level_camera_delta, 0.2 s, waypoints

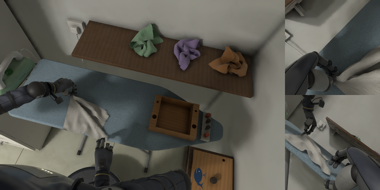R -131 928 211, -3 74 67, -3 -67 74, 35, tips 15 22 125, 24 72 125, 6 72 125, -10 40 66, -21 39 59. L -312 920 483, 11 99 2, -54 8 -84, 0, tips 14 -47 121, 25 -51 125, 7 -54 125, -10 -43 56, -22 -42 51. Base. Camera 1833, 6 88 47, 100 -7 0

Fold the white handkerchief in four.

R500500500500500500501t500500500i500500500m501500500r500500499l499500500 L498512500499490504501t501515502i499489500m499490499r500503508l501503505 B500500500
